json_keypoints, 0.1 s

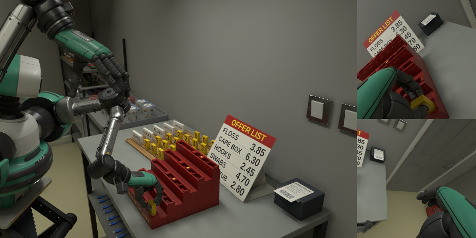R 455 -236 498, 0 0 -100, 100 0 0, 96, tips 15 -12 123, 21 106 124, 4 106 125, -13 107 122, -28 104 102. L 514 -41 84, 16 15 -98, -79 -58 -21, 20, tips 15 -29 125, 24 -63 126, 6 -64 126, -10 -43 57, -22 -41 51. Base. Camera 698 -833 660, -11 93 -34, 99 11 -1
{"right": {"points": [455.1, -235.2, 618.5, 397.1, -235.7, 498.5, 513.1, -235.7, 498.5], "thumb": [14.9, -12.0, 123.1], "index": [21.1, 105.6, 124.2], "middle": [3.9, 106.3, 125.3], "ring": [-12.5, 106.7, 121.6], "little": [-28.1, 104.4, 102.2]}, "left": {"points": [494.7, -58.9, 201.2, 497.9, -52.6, 79.7, 529.3, -29.6, 88.3], "thumb": [15.3, -28.6, 124.9], "index": [23.9, -63.0, 125.6], "middle": [5.8, -63.9, 125.6], "ring": [-9.8, -42.6, 56.8], "little": [-21.9, -41.4, 51.3]}, "base": [0.0, 0.0, 0.000]}

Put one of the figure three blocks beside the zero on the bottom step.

{"right": {"points": [454.7, -235.1, 618.7, 396.8, -235.6, 498.6, 512.8, -235.6, 498.7]}, "left": {"points": [494.6, -56.8, 220.8, 492.9, -54.0, 98.0, 534.1, -24.0, 109.2], "thumb": [15.4, -23.2, 124.8], "index": [23.9, -70.7, 125.6], "middle": [5.8, -70.8, 125.6], "ring": [-9.8, -40.6, 63.8], "little": [-20.9, -39.4, 57.3]}}
